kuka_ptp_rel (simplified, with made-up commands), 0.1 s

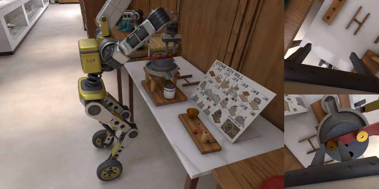R joints 138 24 -125 95 -47 80 152, 427 -109 284, 0 -1 -100, -99 15 0, 36. L joints 135 69 -115 123 -82 92 70, 385 302 252, 24 9 -97, 34 -94 0, 110. Torso joints 316. Base. Camera -108 -1144 697, 27 80 -54, 95 -31 1

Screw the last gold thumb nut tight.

R: PTP_REL {A1 -1.76, A2 0.76, A3 2.47, A4 -0.15, A5 -1.82, A6 1.42, A7 -11.20}
L: PTP_REL {A1 -0.01, A2 0.05, A3 -0.01, A4 -0.01, A5 -0.02, A6 -0.01, A7 -0.05}
